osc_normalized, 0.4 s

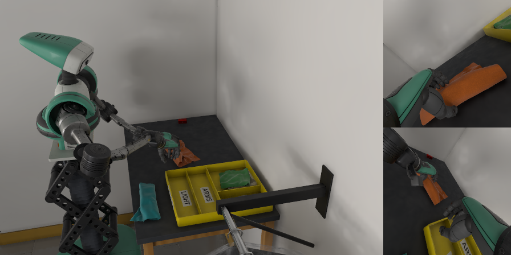R 411 -156 131, 6 8 -100, 71 70 10, 26, tips 15 26 124, 21 68 125, 4 67 125, -13 68 122, -28 69 109. L 467 78 35, 38 11 -92, -89 -23 -40, 60, tips 15 -9 125, 21 -84 125, 4 -84 126, -12 -85 121, -28 -87 109. Base. Camera 246 -1619 1069, 17 87 -47, 98 -20 -3

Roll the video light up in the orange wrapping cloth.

[0.000, 0.000, 0.000, 0.000, 0.000, 0.000, 0.46, 0.000, 0.000, 0.000, 0.000, 0.000, 0.000, 0.000, 0.000, 0.000, 0.000, 0.000, 0.000, 0.000, 0.000, 0.000, 0.008, 0.001, -0.016, 0.000, 0.000, 0.000, -0.11, -0.001, -0.031, -0.001, 0.000, 0.032, -0.002, 0.000, 0.028, 0.000, 0.000, 0.031, 0.001, -0.001, 0.031, 0.001, 0.000, 0.000, 0.000]
